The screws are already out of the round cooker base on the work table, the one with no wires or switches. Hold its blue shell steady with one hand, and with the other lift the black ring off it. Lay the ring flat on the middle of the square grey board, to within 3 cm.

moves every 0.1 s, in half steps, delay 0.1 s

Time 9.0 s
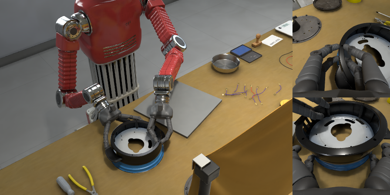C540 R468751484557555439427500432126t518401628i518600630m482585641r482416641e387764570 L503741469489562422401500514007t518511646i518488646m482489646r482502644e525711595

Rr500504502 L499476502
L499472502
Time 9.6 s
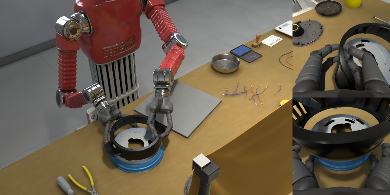C540 R468751484557555439427500431126t518401628i518600630m482585641r482417642e387764570 L503733469489562422401501514007t518511646i518488646m482489646r482502644e527708595

hold
L500496502
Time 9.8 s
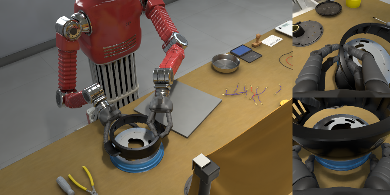C540 R468751484557555439427500431126t518401628i518600630m482585641r482417642e387764570 L503733469489562422401500514007t518511646i518488646m482489646r482502644e527707595

R497496503m500498501r500502501
R481492515500496498500m500499500r500501500
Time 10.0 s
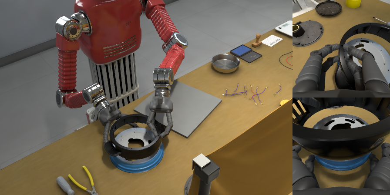C540 R468751484557555439427500431126t518401628i518600630m482585641r482417642e387764570 L503733469489562422401500514007t518511646i518488646m482489646r482502644e527707595

R461488527500490498500m500501500r500499500
R445482539500484500500t500498498i500503498m500504497r500495497e433492520
